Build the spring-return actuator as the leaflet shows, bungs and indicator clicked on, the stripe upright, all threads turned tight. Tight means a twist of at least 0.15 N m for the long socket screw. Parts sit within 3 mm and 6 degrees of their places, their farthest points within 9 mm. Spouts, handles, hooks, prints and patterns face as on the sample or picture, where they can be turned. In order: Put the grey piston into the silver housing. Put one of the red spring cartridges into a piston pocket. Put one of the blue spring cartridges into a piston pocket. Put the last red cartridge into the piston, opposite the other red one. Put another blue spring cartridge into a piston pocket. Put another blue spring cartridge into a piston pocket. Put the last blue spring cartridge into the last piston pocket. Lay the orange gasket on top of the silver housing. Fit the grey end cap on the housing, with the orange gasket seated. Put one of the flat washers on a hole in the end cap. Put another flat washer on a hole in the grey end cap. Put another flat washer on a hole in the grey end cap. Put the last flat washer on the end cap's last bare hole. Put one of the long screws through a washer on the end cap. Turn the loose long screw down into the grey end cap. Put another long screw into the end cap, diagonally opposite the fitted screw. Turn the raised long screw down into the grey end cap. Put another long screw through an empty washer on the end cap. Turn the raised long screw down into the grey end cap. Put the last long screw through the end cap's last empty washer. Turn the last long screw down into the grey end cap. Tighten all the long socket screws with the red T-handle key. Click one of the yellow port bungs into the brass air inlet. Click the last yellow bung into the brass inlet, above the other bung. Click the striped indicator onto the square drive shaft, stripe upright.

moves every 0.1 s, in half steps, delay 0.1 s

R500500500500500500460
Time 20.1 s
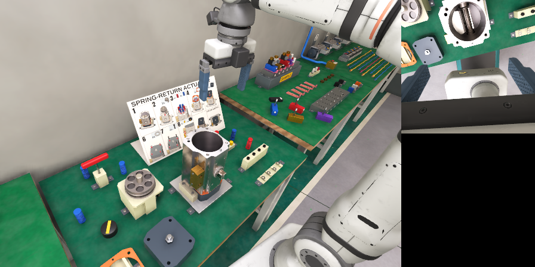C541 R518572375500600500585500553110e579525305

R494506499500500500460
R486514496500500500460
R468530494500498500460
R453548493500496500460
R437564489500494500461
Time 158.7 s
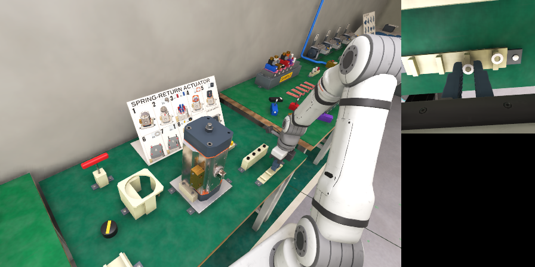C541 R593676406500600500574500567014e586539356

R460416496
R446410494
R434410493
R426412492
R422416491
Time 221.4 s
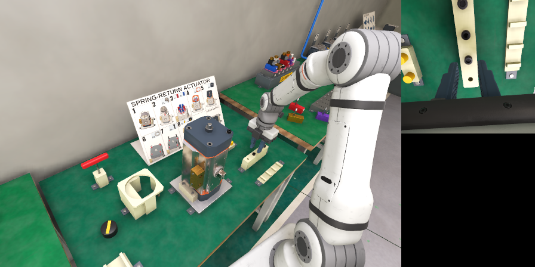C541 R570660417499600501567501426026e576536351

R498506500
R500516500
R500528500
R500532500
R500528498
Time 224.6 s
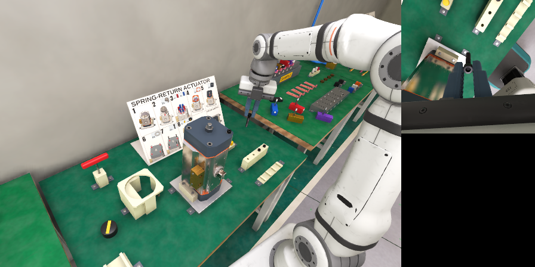C541 R549609407500600500598500482012e575527321

R435442469500460502500
R433446470500462500500
R429448468498462500500
R427448468498460500500
R427450466500460502500
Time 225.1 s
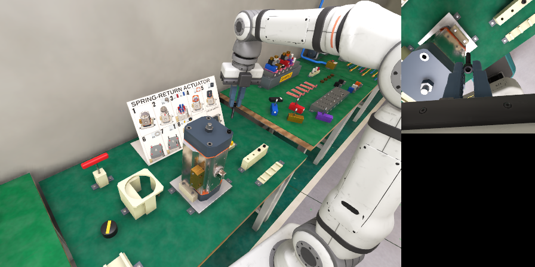C541 R532595399500600500599500516012e574526316

R423452465500460502500
R420452463500462502500
R414460460500462500500
R408470456500462500500
R414492458500464500500
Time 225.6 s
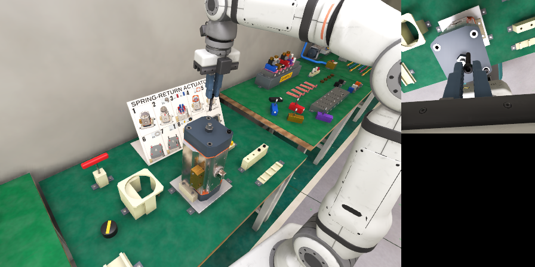C541 R511583389500600501587500549012e570526317

R429522468498470502500
R456540481498478502500
R479540492500484500500
R494526497
R500512498500496500500
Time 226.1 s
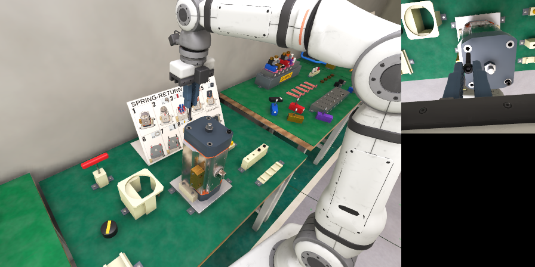C541 R498589384500600500574500567012e565527319

hold
hold
hold
R500510500
R500520498
R500524498
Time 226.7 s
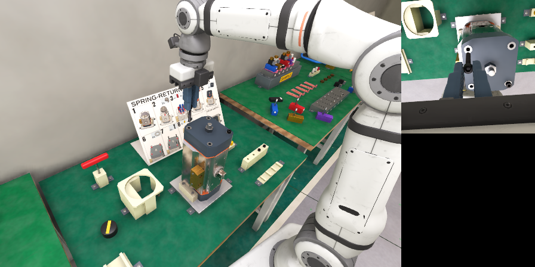C541 R498591383500600500574500567012e565527319

R500522498
R500518500
R500516500
R500514500
R500512500
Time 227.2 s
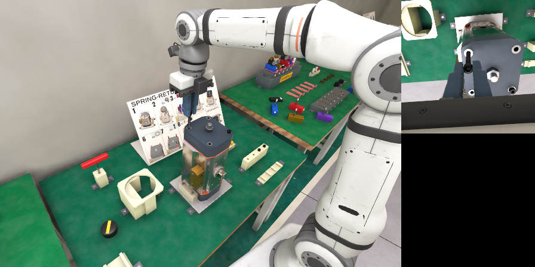C541 R498596383500600500574500567012e565527319

hold
hold
hold
R500510500
R500520500
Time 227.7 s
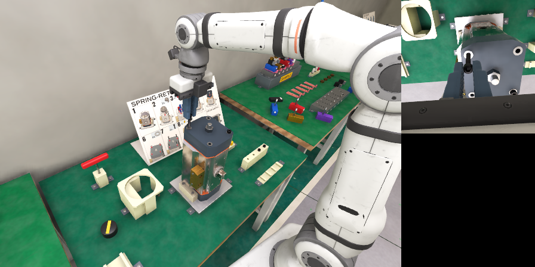C541 R498598383500600500574500567012e565527319

R500532500
R502536500
R502530500
R500522500
R500514500
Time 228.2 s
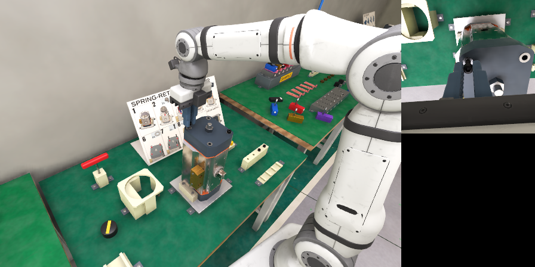C541 R498605383500600500574500567012e564527320

R500512500500508500500
R500508500500544500500
R500504500500582500500
R500502500500604500500
R500502500500608500500
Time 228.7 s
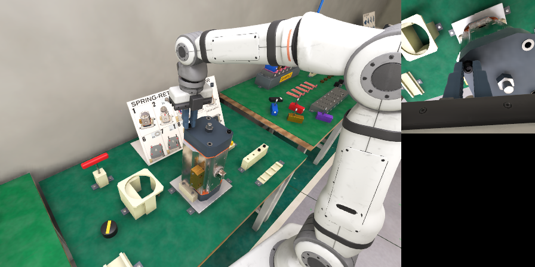C541 R498607383500600500593500536012e563528320

R500502500500610500500
R500502500500610500500
R500502500500610500500
R502502500500610500500
R502502500500610500500
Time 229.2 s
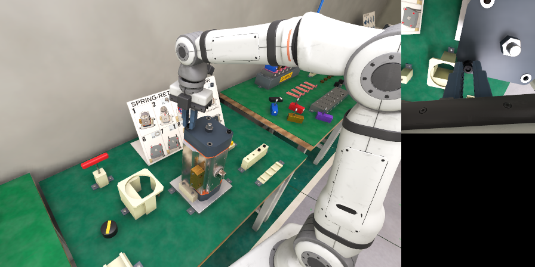C541 R498607383500600500583500445012e563528320

R502502498500610500500
R502502498500610500500
R502502498500602500500
R502502498500566500500
R502502498500528500500
